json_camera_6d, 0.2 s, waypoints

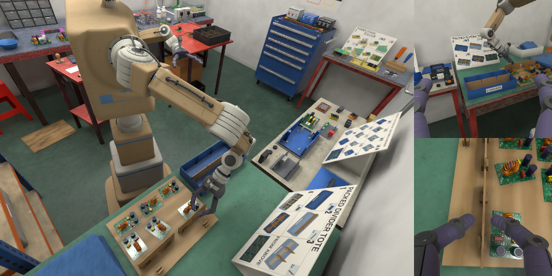R -36 272 761, -54 83 18, -71 -56 43, 20, tips 0 -19 146, 0 18 146. L -98 -385 1052, 42 72 -54, -90 24 -37, 126, tips 0 75 146, 0 -74 147. Base. Camera 812, 12 -70 -71
{"right": {"position": [-0.036, 0.272, 0.761], "rotation": [-0.456, -0.102, -0.884, -0.711, -0.556, 0.431], "gripper": 0.020, "thumb": [0.000, -0.019, 0.146], "index": [0.000, 0.018, 0.146]}, "left": {"position": [-0.098, -0.385, 1.052], "rotation": [0.140, -0.646, -0.751, -0.895, 0.241, -0.375], "gripper": 0.126, "thumb": [0.000, 0.075, 0.146], "index": [0.000, -0.074, 0.147]}, "base": [0.000, 0.000, 0.000]}

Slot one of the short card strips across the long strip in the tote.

{"right": {"position": [-0.037, 0.281, 0.772], "rotation": [-0.463, -0.097, -0.881, -0.708, -0.558, 0.434], "gripper": 0.020, "thumb": [0.000, -0.018, 0.145], "index": [0.000, 0.018, 0.146]}, "left": {"position": [-0.099, -0.385, 1.051], "rotation": [0.139, -0.646, -0.751, -0.895, 0.242, -0.374], "gripper": 0.126, "thumb": [0.000, 0.075, 0.146], "index": [0.000, -0.074, 0.147]}, "base": [0.000, 0.000, 0.000]}
